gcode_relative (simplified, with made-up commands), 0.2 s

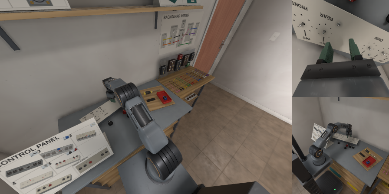R 669 29 125, 8 -3 -100, -73 68 -8, 46. Base. Camera 8 122 750, 59 -39 -71, -54 -84 0

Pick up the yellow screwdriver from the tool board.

G91 G1 X-1.1 Y-47.0 Z0.6 A-1.2 B-1.3 C4.2 S46.0
